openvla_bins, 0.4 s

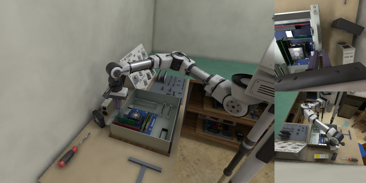R -106 86 810, 1 82 57, -98 -12 19, 13. Base. Camera 623, 0 -83 -56

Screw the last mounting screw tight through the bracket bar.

131 128 128 128 155 147 29 128 128 128
